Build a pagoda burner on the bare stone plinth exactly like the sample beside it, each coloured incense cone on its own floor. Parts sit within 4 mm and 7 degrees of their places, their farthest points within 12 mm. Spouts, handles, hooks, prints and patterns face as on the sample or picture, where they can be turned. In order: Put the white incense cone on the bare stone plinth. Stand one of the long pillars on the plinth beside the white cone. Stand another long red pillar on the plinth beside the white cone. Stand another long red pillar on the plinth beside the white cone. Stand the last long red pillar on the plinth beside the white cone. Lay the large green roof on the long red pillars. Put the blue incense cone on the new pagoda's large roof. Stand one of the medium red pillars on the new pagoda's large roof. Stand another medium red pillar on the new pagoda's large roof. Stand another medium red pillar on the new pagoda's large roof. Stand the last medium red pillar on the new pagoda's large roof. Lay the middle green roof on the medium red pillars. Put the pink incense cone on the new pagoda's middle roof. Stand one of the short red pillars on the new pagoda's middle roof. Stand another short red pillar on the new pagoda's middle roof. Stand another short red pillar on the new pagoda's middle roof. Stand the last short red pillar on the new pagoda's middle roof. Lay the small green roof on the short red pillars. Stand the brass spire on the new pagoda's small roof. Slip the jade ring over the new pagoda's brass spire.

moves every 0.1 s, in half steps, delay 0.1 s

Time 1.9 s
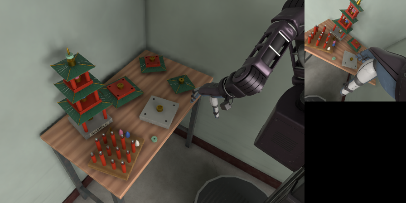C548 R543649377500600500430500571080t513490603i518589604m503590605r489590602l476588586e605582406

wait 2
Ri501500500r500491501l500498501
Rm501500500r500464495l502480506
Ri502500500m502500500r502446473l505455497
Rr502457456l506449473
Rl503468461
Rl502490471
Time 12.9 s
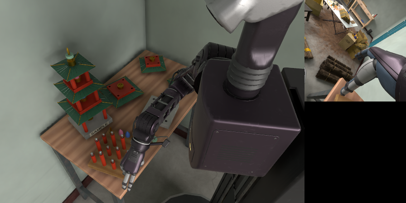C548 R485696340492600496456493410080t513489603i520589604m505590605r491534556l482533550e533656417

R526516511507502488500e513498505
R509506503
R502502501501500498500
hold
R499500497
hold
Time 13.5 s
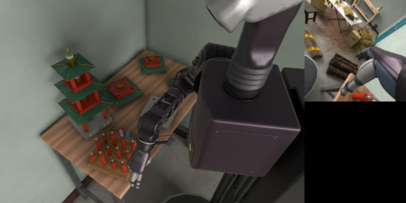C548 R490699342500600500455500411080t513489603i520589604m505590605r491534556l482533550e537655418

R499498497500502500500t500510501i500487501m500489500
R499494502500504500500t500512501i500485501m500488500
R498492510500510500500t500513501i500487500m500488500
R496492524500516500500t500512500i500490500m500488500
R497494539500526500500t500506500i500495500m500490500
R500498553500534500500t500505500i500495500m500495500
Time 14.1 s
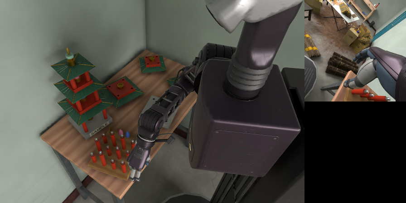C548 R490698345500600500448500415053t513506605i520571605m505573605r491534556l482533550e538655419

R503502563502540501500i500499500
R507504568502542501500t501516498i500493499m500494498r500500499l501500498
R509504569502542501500t500504500i500498500m500497500r501500500l500500499
R512506568500542500500t501517497i499491499m500490498r500500498l500501498
R512506568500542500500t499494501i500503501m500502501r500500501l500500501
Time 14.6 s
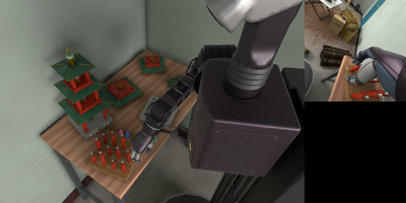C548 R491698362500600500422500437036t513516604i520565605m505566605r492534555l482533549e551647426

R512508568500542500500i500504500r500500501
R509508569502544501500t499490501r500500501
R507510568502544501500t500496500
R503510567502544501500
R497512567500542500500
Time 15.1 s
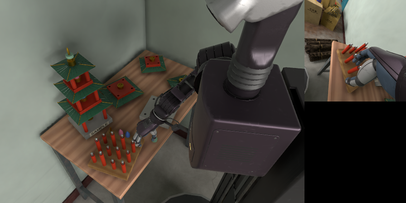C548 R493700379500600500405500469043t512511605i520568605m505567605r492534556l482533550e563639429

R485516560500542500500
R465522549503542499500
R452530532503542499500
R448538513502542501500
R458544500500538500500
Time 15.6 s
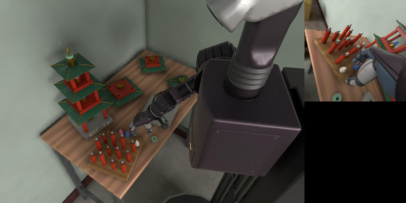C548 R487706391500600500400500503043t512511605i520568605m505567605r492534556l482533550e567644424

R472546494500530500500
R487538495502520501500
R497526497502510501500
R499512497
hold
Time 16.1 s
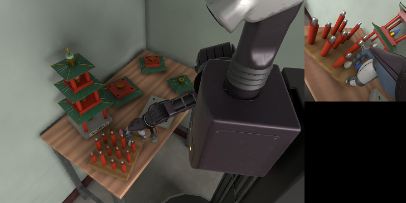C548 R482714390500600500403500523043t512511605i520568605m505567605r492534556l482533550e566656412

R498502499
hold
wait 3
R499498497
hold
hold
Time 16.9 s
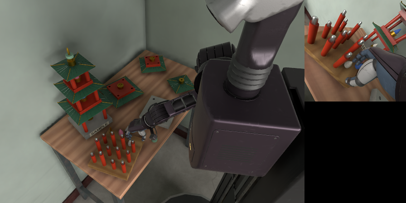C548 R482715391500600500403500522043t512511605i520568605m505567605r492534556l482533550e566656411

R499500497
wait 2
R496496499500502500500t500506500i500495500m500495500
R494494500500504500500
R485490501500508500500i500495500m500495500
R476488502500510500500t500504499i500498500m500498499
R468486501498514499500t501516496i500493499m500492498r500500498l500501498
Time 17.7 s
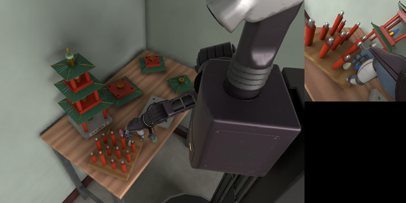C548 R480713391500600500403500526033t513517605i520563605m505562605r492534556l482533550e565657411

R465490498498514499500t500506499i500497500m500497499r500500499l500500499
R472504496500512500500t501513497i499493499m500493499r500500498l500500498
R484516496500508500500t500491502i500503501m500504501r500500501l500500501
R495518496
R499512497m500505501
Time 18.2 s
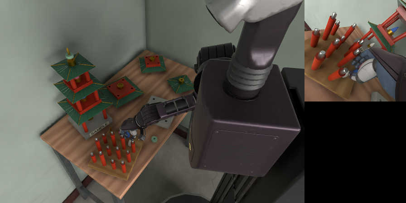C548 R474714391500600499406500535021t513525603i519559605m505558604r492534554l482533549e560662406

hold
R500502500
hold
hold
hold
R499512497503500499500
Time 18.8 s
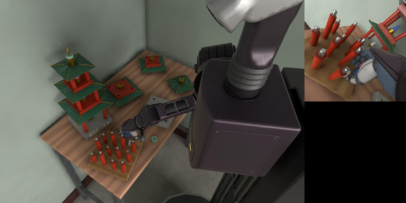C548 R474715391500600499406500535031t513517605i520561606m505561605r492534555l482533550e560662406

R501526498
R501536498
R500536500
R498528499
R499518497
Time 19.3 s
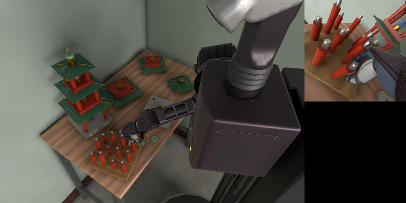C548 R474722391500600500406500535031t513517605i520561606m505561605r492534555l482533550e560663404

hold
hold
hold
R500502500t500506500i500494500m500496500
hold
Ri500494500m500496500
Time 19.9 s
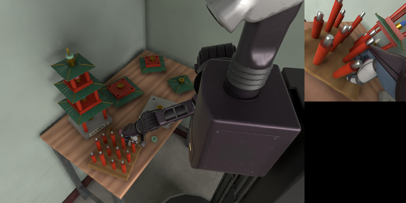C548 R474723391500600500406500535026t513520605i520559606m505559605r492534555l482533550e559664403

Rt500505500i500495500m500496500
R499500497m500496500
Rt500500499i500498499m500501500
R499496497t500504498i500496498m500499499r500500499l501500499
R500490500t501508498i499495498m500498499r500500497l501500498
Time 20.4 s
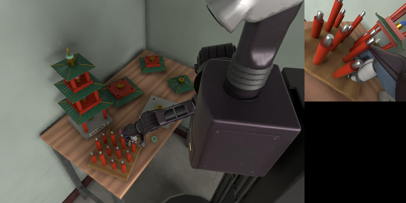C548 R474723391500600500406500535018t513524604i520554606m505556605r492534555l482533550e559664403

R505474504500504500500t501508498
R510460512499506502500l501500498e514486520
R523450532499510502500t501507498i500495499m500498499r500500498l500500498e525474532
R536448553500514500500i500494499r500500498e538462541
R548450573501518498500t501507498r500500498l500500498e547452547
